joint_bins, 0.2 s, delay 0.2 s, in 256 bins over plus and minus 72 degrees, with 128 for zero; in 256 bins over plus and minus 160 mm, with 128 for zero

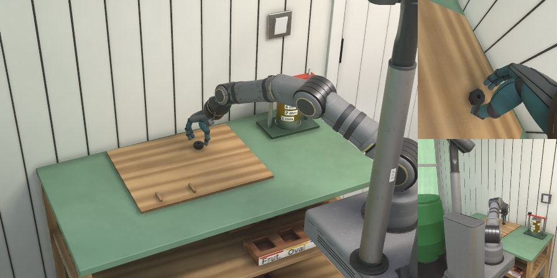R joints -35 56 -17 60 26 29 -15, 626 288 44, 0 0 -100, 90 44 0, 46, tips 12 10 104, 17 68 105, 3 69 106. Torso joints 574. Base. Camera -918 964 1096, 77 -36 -53, -42 -91 -1

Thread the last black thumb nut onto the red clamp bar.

128 128 128 128 128 128 128 146 128 128 128 128 128 128 128 128 128 128 128 128 128
